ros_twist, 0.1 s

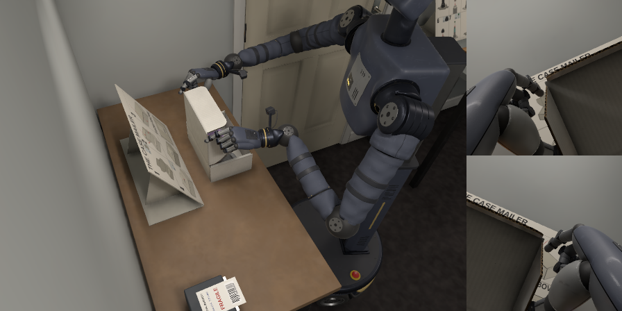R 640 -158 196, 55 57 -62, 61 24 76, 53, tips 14 0 124, 16 93 125, 7 43 74, -10 40 66, -21 39 59. L 544 82 195, 79 -4 -61, -60 -23 -76, 53, tips 14 -1 124, 15 -93 126, 7 -44 74, -10 -40 66, -21 -39 59. Base. Camera 537 889 1068, -4 -66 -75, -100 4 1

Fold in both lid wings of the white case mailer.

right_twist: {linear: {x: -0.011, y: 0.041, z: -0.006}, angular: {x: -0.13, y: 0.10, z: 0.62}}
right_gripper: {position: 0.052}
right_thumb: {thumb_x: 0.000, thumb_y: 0.000, thumb_z: 0.000}
right_index: {index_x: 0.000, index_y: 0.000, index_z: 0.000}
right_middle: {middle_x: 0.000, middle_y: 0.000, middle_z: 0.000}
right_ring: {ring_x: 0.000, ring_y: 0.000, ring_z: 0.000}
right_little: {little_x: 0.000, little_y: 0.000, little_z: 0.000}
left_twist: {linear: {x: 0.019, y: -0.040, z: 0.002}, angular: {x: 0.09, y: 0.16, z: -0.61}}
left_gripper: {position: 0.052}
left_thumb: {thumb_x: 0.000, thumb_y: 0.000, thumb_z: 0.000}
left_index: {index_x: 0.000, index_y: 0.000, index_z: 0.000}
left_middle: {middle_x: 0.000, middle_y: 0.000, middle_z: 0.000}
left_ring: {ring_x: 0.000, ring_y: 0.000, ring_z: 0.000}
left_little: {little_x: 0.000, little_y: 0.000, little_z: 0.000}
cmd_vel: {linear: {x: 0.000, y: 0.000}, angular: {z: 0.00}}
